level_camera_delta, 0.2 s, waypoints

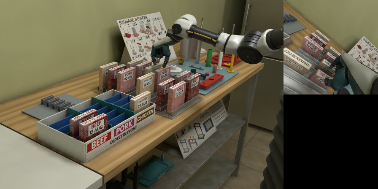R 111 491 1541, 0 100 0, -82 0 57, 19, tips 15 23 124, 15 71 125, 6 43 74, -10 40 66, -21 39 60. Base. Camera 638, 2 39 92, 100 -6 0

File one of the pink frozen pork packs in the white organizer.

R499501499501501500500t500500500i501499500m500500500l500500500 B483490500
